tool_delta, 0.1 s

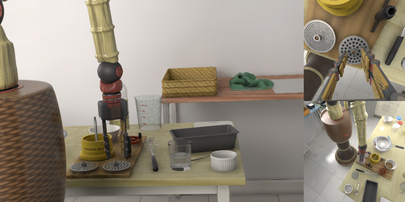R -153 521 1654, 0 100 0, 95 0 32, 38. Base. Camera 595, -1 21 98, 100 6 0

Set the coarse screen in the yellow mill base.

R501500520500500500500 B500500500
